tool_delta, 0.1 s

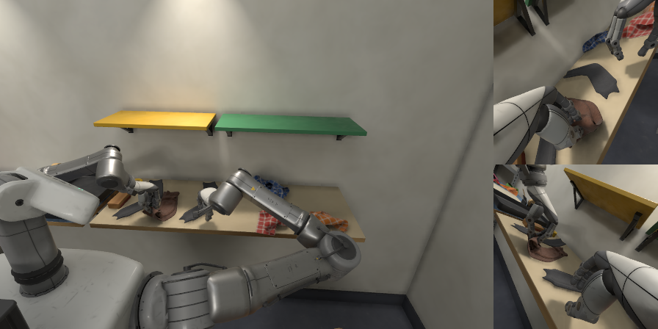R -145 559 771, -15 94 31, -42 -34 84, 31, tips 15 27 134, 24 74 135, 6 75 135, -11 75 131. L -358 575 807, 2 100 3, -49 4 -87, 0, tips 18 -45 132, 26 -61 135, 7 -62 135, -11 -56 131. Base. Camera 622, 1 42 91, 100 -2 0

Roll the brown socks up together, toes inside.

R500500500t499500500m500500500 L500494495488500498499t503471485i496520491m499510495r500500500 B500500500
